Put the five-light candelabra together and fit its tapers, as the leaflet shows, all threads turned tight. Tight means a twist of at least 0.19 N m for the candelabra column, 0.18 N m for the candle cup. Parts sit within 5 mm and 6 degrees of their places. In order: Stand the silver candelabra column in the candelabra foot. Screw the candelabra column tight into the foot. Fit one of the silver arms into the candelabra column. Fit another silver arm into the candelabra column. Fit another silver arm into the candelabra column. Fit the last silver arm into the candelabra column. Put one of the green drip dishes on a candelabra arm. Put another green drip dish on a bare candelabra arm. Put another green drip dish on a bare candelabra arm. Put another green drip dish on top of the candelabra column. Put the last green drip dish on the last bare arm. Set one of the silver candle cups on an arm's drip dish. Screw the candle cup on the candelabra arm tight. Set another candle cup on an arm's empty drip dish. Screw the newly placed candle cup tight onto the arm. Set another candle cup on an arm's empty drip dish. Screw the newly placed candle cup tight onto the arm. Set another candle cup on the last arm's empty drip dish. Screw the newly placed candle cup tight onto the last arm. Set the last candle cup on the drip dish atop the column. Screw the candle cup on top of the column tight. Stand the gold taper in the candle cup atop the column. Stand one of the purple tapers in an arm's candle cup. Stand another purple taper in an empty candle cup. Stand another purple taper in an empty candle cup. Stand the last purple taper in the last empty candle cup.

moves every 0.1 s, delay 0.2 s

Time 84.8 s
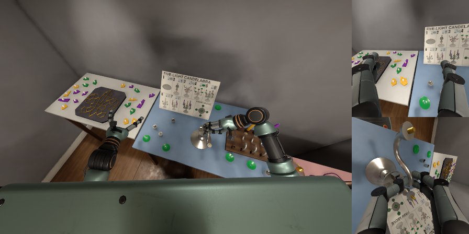C557 R545646319436577508424436510003t500490644i512510646m488509647e600621240 L437629331506525597598517490126t500575645i512426647m488426647e424620195

hold
hold
hold
hold
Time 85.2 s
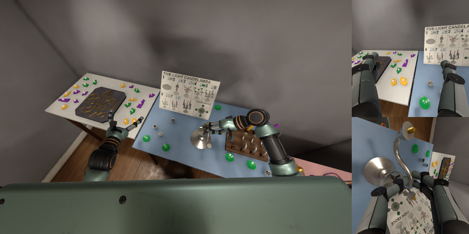C557 R544646319435575509425434509003t500490645i512510646m488509647e602620238 L437628331506525597598517490126t500575645i512426647m488426647e424620196

R500500498
R500502499501501500500
R500503499
R500502499
R500502499
R499502499
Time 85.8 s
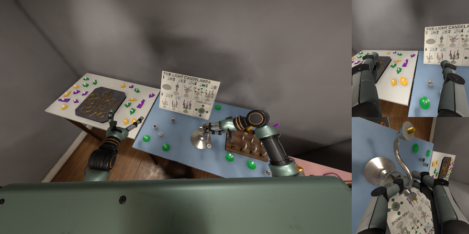C557 R545647319435575510425434510003t500490645i512510646m488509647e602620237 L437628331506525597598517490126t500575645i512426647m488426647e424620196

R499503499
R500504499
R500505499
R500505499
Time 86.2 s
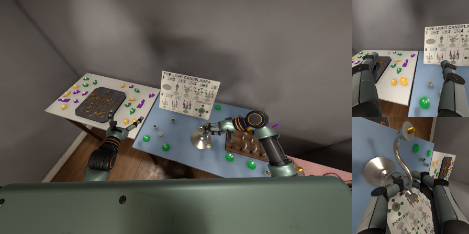C557 R544648319435575511425434510003t500490645i512510646m488509647e601621237 L437628331506525597598517490126t500575645i512426647m488426647e424620196

R500505499
R500505499
R500505499
R500505499
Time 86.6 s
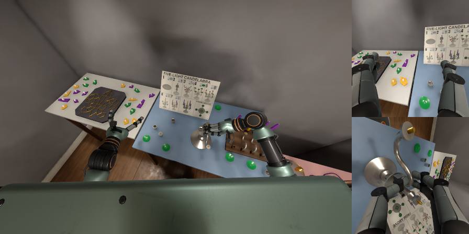C557 R545651319435575511425434510003t500490645i512510646m488509647e600621236 L437628331506525597598517490126t500575645i512426647m488426647e424620196

R500504499
R500503499
R500503499
R500503499
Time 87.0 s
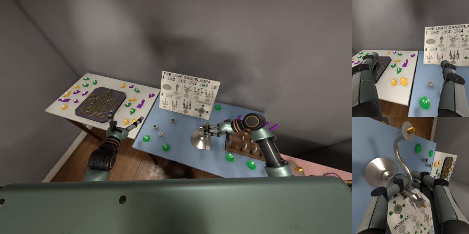C557 R545653319435575511425434510003t500490645i512510646m488509647e598622236 L437628331506525597598517490126t500575645i512426647m488426647e424620196

hold
R500499499
hold
hold
